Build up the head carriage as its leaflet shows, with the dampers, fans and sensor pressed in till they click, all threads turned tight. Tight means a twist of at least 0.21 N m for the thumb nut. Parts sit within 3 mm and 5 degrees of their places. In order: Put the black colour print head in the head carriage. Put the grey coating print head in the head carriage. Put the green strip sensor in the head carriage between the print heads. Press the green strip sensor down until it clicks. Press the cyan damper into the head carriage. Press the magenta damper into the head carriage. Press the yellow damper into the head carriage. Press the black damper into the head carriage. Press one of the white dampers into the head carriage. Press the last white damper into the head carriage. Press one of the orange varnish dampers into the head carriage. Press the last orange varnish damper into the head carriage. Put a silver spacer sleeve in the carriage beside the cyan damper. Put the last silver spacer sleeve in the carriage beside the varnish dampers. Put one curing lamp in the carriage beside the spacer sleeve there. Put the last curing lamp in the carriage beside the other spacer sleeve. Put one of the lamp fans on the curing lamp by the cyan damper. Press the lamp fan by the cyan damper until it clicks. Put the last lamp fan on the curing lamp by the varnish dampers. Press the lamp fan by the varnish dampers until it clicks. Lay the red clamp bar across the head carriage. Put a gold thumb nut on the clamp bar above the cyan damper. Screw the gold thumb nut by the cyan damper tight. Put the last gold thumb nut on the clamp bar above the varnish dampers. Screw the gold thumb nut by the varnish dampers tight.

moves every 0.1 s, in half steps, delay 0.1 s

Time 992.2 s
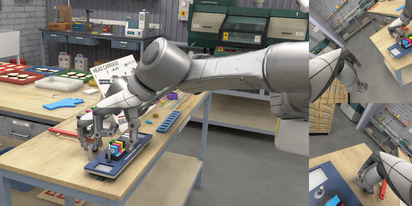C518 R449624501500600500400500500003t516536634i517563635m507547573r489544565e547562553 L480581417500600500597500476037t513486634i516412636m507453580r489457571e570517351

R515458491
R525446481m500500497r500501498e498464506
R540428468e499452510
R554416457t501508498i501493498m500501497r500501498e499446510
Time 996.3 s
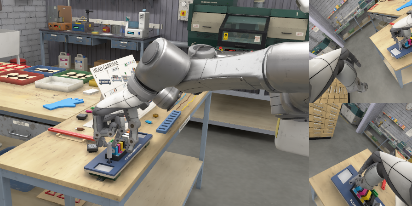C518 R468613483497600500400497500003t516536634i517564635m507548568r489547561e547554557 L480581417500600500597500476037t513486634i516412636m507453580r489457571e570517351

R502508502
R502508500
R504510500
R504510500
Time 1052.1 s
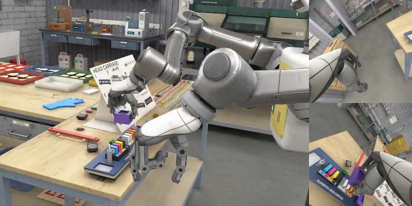C518 R474598504509596525405501532034t513515634i515581635m507549568r489547560e531525559 L504581386500600500600500505037t513486634i516412636m507453580r489457571e610517349

R466508378500506502500t498527495
R466524386498506504500t498527495e503550360
R474558415498504504500t498527495e508560386
R485586447t498527495
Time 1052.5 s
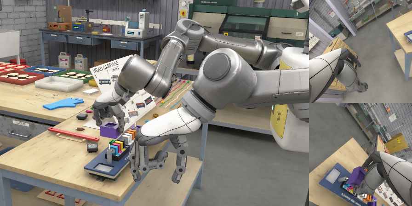C518 R466601479511596524407501537034t513515634i515581635m507549567r489547560e531535531 L504581386500600500600500505037t513486634i516412636m507453580r489457571e610517349

R493588480500502502500t498527495
R498570498t498527495
R500546506t498527494i504474493
R502530504t498527494
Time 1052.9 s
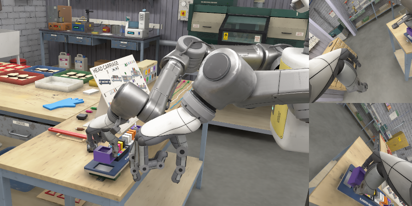C518 R465618474511596524408501539034t513515634i515581635m507549568r489547560e531547525 L504581386500600500600500505037t513486634i516412636m507453580r489457571e610517349

Rt498527494
R504502502t498527495
Rt497527495
Rt497527495
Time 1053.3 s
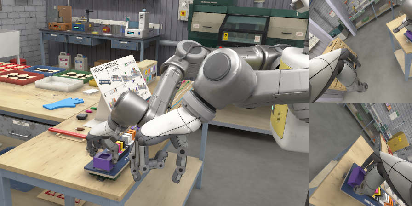C518 R465621474510596524408500538034t513515634i517581635m507549567r489547560e531548525 L504581386500600500600500505037t513486634i516412636m507453580r489457571e610517349

Rt497527495
Rt497527495
R504496504t497527495
R504496506t497527495
Rt497527495
Rt497527495
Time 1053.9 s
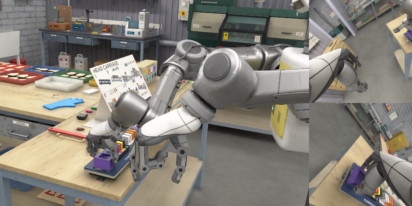C518 R465621474510596524408500538034t513515634i517580635m507549567r489547560e531548526 L504581386500600500600500505037t513486634i516412636m507453580r489457571e610517349

Rt497527495
Rt497527495
R502498502t497527495
R500498504498502502500t497527495
R500500506t497527495
R500504504t497527495
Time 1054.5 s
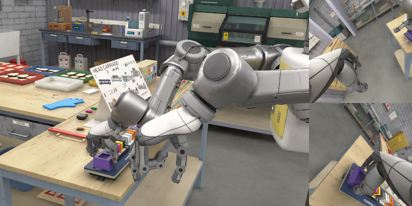C518 R464622475510597523408500539034t513515634i517580635m507549567r489547560e531548527 L504581386500600500600500505037t513486634i516412636m507453580r489457571e610517349

R502506502t497527495
R504506502t497527495
R504506502t497527495
R504506502t497527495
